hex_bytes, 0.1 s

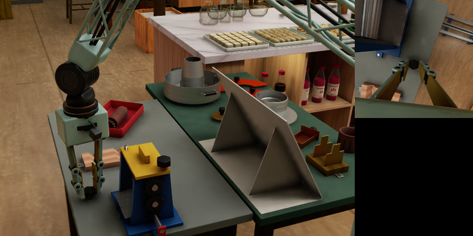R -245 718 1044, 0 100 0, -87 0 -49, 34. Base. Camera 756, 0 43 90, 100 -1 0

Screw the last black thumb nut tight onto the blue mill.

8017FF7C680380378EE13800800800
